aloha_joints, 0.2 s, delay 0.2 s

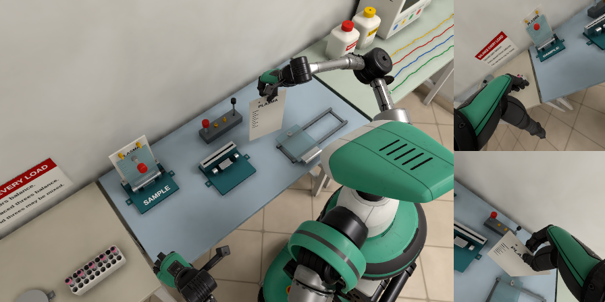R joints 119 43 -75 110 -104 104 -107, 496 -126 303, -2 -1 -100, 98 -20 -1, 1, tips 17 41 124, 23 59 124, 7 55 125, -10 43 56, -22 42 51. L joints -26 59 78 126 85 -97 6, 336 467 221, 0 0 -100, -100 0 0, 96, tips 15 12 123, 21 -106 124, 4 -106 125, -13 -107 122, -28 -104 102. Torso joints 198. Base. Camera 79 531 1201, 36 -38 -85, -76 -65 -3
[-0.455, 1.038, 1.366, 2.201, 1.480, -1.693, 0.106, 1.00, 0.015, 0.012, 0.123, 0.021, -0.106, 0.124, 0.004, -0.106, 0.125, -0.013, -0.107, 0.122, -0.028, -0.104, 0.102, 2.071, 0.755, -1.301, 1.922, -1.812, 1.816, -1.865, 0.01, 0.017, 0.041, 0.124, 0.023, 0.059, 0.124, 0.007, 0.055, 0.125, -0.010, 0.043, 0.056, -0.022, 0.042, 0.051, 0.198, 0.000, 0.000, 0.000]

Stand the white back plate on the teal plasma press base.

[-0.455, 1.038, 1.369, 2.200, 1.482, -1.694, 0.106, 1.00, 0.015, 0.012, 0.123, 0.021, -0.106, 0.124, 0.004, -0.106, 0.125, -0.013, -0.107, 0.122, -0.028, -0.104, 0.102, 2.093, 0.449, -1.384, 1.639, -1.876, 1.754, -1.835, 0.00, 0.014, 0.059, 0.116, 0.022, 0.052, 0.122, 0.005, 0.046, 0.121, -0.010, 0.043, 0.056, -0.022, 0.042, 0.051, 0.198, 0.000, 0.000, 0.000]
